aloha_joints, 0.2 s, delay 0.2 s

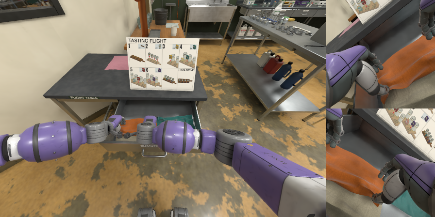R joints 69 9 -87 89 3 -81 87, 474 79 771, 11 0 -99, 99 -2 11, 44, tips 15 17 125, 21 76 125, 4 76 126, -13 77 122. L joints 76 61 -95 109 6 -47 88, 478 239 772, 11 -1 -99, -99 2 -11, 44, tips 15 -17 125, 21 -76 125, 4 -76 126, -13 -77 122. Torso joints 449. Base. Head 0 50. Camera 156 0 1330, 64 0 -77, 0 -100 0
[1.332, 1.059, -1.659, 1.894, 0.112, -0.819, 1.530, 0.46, 0.015, -0.017, 0.125, 0.021, -0.076, 0.125, 0.004, -0.076, 0.126, -0.013, -0.077, 0.122, 1.209, 0.157, -1.513, 1.559, 0.050, -1.416, 1.521, 0.46, 0.015, 0.017, 0.125, 0.021, 0.076, 0.125, 0.004, 0.076, 0.126, -0.013, 0.077, 0.122, 0.449, 0.000, 0.000, 0.000, -0.001, 0.871]

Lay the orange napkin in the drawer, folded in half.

[1.373, 1.080, -1.637, 1.932, 0.160, -0.839, 1.488, 0.46, 0.015, -0.017, 0.124, 0.021, -0.076, 0.125, 0.004, -0.076, 0.126, -0.013, -0.077, 0.122, 1.238, 0.163, -1.486, 1.598, 0.058, -1.451, 1.495, 0.46, 0.015, 0.017, 0.125, 0.021, 0.077, 0.125, 0.004, 0.076, 0.126, -0.013, 0.077, 0.122, 0.449, 0.000, 0.000, 0.000, -0.002, 0.871]
